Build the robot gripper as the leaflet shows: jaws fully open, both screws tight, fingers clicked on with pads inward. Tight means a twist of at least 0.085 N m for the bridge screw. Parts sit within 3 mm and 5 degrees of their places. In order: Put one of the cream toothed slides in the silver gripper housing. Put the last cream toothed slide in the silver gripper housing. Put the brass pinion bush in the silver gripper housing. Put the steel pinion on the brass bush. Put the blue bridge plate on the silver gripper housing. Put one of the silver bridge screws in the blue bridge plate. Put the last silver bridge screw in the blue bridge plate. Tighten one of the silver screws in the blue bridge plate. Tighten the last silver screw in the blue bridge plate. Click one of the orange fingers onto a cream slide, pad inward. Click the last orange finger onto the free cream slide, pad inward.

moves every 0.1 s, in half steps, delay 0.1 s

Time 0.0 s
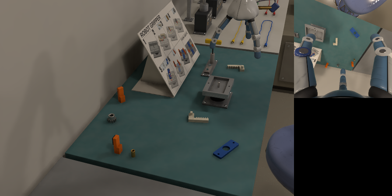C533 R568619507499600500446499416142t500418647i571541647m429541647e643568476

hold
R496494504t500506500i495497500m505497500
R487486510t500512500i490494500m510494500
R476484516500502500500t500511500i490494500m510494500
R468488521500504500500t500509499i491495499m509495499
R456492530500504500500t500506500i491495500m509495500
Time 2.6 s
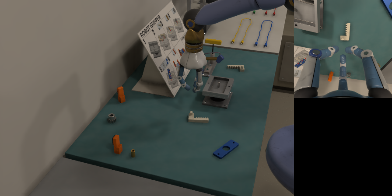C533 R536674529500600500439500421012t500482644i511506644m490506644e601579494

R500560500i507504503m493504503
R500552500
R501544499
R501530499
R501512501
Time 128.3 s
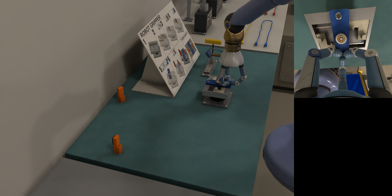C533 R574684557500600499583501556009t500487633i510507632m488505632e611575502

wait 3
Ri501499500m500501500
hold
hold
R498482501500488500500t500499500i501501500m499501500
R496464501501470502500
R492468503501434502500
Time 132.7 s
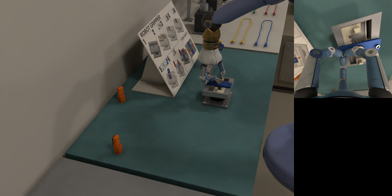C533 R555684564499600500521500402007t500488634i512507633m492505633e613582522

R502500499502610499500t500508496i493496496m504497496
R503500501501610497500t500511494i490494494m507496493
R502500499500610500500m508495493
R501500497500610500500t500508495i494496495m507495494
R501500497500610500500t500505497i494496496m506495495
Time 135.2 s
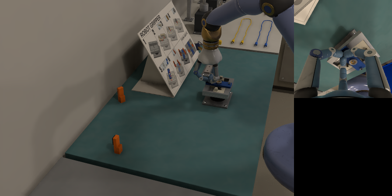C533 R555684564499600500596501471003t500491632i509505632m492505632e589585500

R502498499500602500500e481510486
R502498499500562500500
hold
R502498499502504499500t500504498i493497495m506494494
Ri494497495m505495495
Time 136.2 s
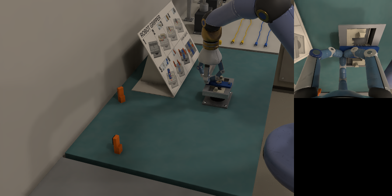C533 R555684564499600501561501421004t500490633i509506632m492504632e586587497

R502498499500494500500t500503499i495496496m505496496
R502498499499484498500t500501499i498498498m502498498
R502498499499464498500t500499500i501500500m500501500
R502498499499442498500i501501500m499501500
R500500500499414498500t500499500i502501500m499501500
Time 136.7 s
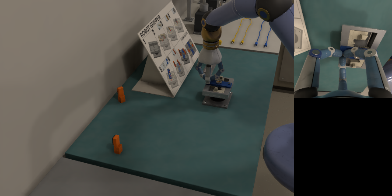C533 R555684564500600500580500440006t500488633i510506632m491504633e588586499

R500502500499394498500t500498500i502501500m498501500
R500500500499386498500t500497500i503502500m497502500
R500500500500384500500i503502500
R500500500498384501500i502501500m498502500
R502498499499384498500t500499499
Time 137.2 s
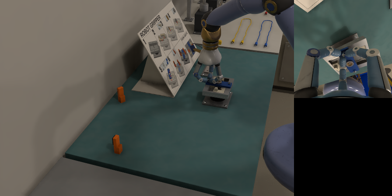C533 R555684564500600501592500540013t500485633i513508632m488506633e594583503

R500500500499382498500i500499500
R500500500499384498500
R501500502500384500500
R500500500498386501500
R500498500499386498500
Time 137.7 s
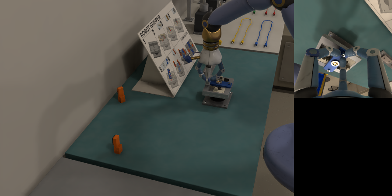C533 R555684564500600501505499600014t500485632i513508632m487507633e599582508

R500498500499382498500
R500500500499384498500
R500500500499384498500
R500500500500384500500
R500500500500384500500
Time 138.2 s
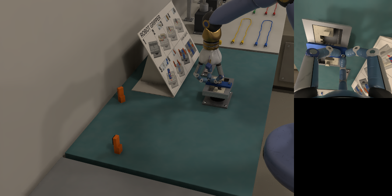C533 R555684564499600502413498549014t500485632i513507632m487507633e604581512

R500500500499386498500
R500500500499384498500
R500500500499384498500
R500500500499384498500
R500500500500384500500
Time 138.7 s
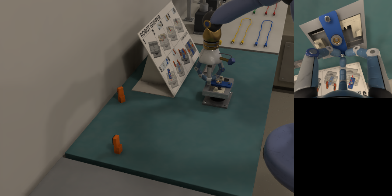C533 R555684564499600500417500445014t500485632i513507632m487507633e608581517

R500500500500384500500
R500500500500382500500
R499500498500384500500
R500500500500384500500
R500500500499384498500
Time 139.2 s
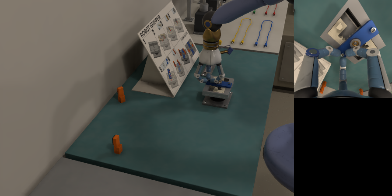C533 R555684564499600500512500401014t500485632i513508632m487507633e613582522

R500500500500382500500
R500500500500392500500
R502500499500434500500
R500500500500476500500
hold
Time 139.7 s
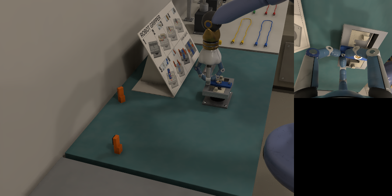C533 R555684564500600500576500435014t500485632i513507632m487507633e616584526

hold
R498498501500504500500t500502500i498499500m502499500
R498498501500508500500t500505500i496498500m504498500
R500500500500524500500m504498500
R500500500500544500500t500504500i496498500m504498500
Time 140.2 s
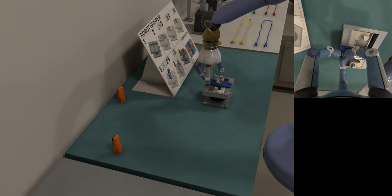C533 R555684564500600500570500429008t500488632i511506633m490506633e615584525

R500500500500572500500t500504500i501500500m504497500
R499500498500596500500t500499500i499500499m501499499
R500500500500608500500t500502498i495498496m503498496
R502500499502610499500t500504496i491496494m506496494
R500500500502610499500t500507495i490495493m508495493
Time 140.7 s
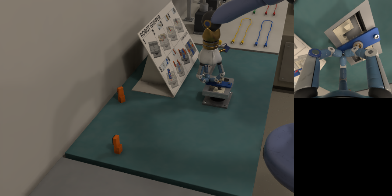C533 R555684564500600500490500400004t500489632i510505632m492505631e612582521

R500500500500610500500i492496495m507496495
R500500500500608500500
R500500500502610499500
R502498499502610499500
R502498499500610500500
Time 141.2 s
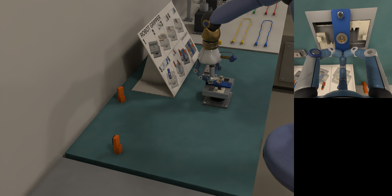C533 R555684564500600500409500459004t500489632i509505631m492504632e607582516

R502500499500610500500
R501500497500610500500
R501498497502608499500e491500489
R501498497502610499500
R501498497500610500500
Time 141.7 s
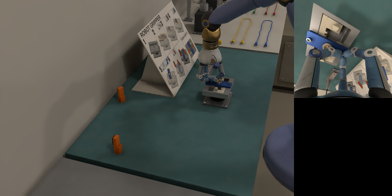C533 R555684565500600500419500558004t500489632i509505632m492505632e604582513

R501498497500610500500
R499498498500610500500
R499498498502610499500
R499498498503608501500
R499498498501610502500
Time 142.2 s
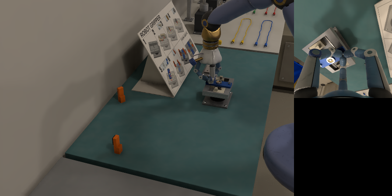C533 R555684564500600500509500600004t500490632i509505632m492505632e599582509

R499498498500610500500i493495495m507495495
R499498498502608499500
R497498499502608499500
R497498499501608502500
R497498499501608502500
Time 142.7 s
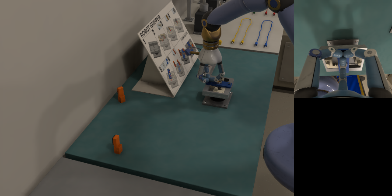C533 R555684564500600500591500542004t500490632i509505632m492505632e594583505

R497498499502610499500
R498498501502610499500
R498496501501610502500
R498496501501610502500
R498496501502602499500
